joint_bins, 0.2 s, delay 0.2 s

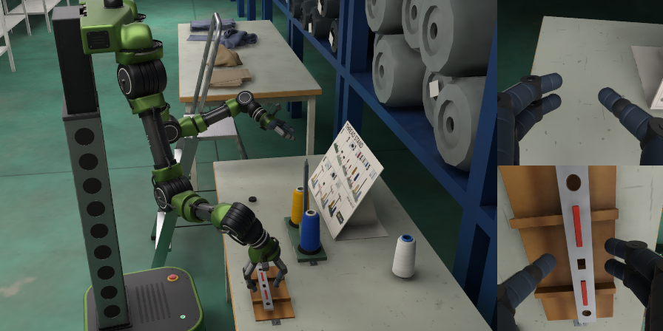R joints 67 15 91 34 -84 125, 336 -672 784, 1 0 -100, -99 16 -1, 48, tips 0 -33 145, 12 32 146, -12 32 147. L joints 0 12 98 54 -73 57, 695 113 889, 80 -18 -57, -22 -98 0, 36, tips 0 27 146, 12 -26 146, -12 -26 147. Torso joints 555. Base. Camera -45 -1921 1802, 24 87 -44, 96 -27 -2

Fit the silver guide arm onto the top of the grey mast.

128 128 128 128 128 128 67 128 130 128 128 126 128 128 126 128 128 128 128 128 128 128 72 128 128 128 128 128 128 128 128 128 128 128 128 128
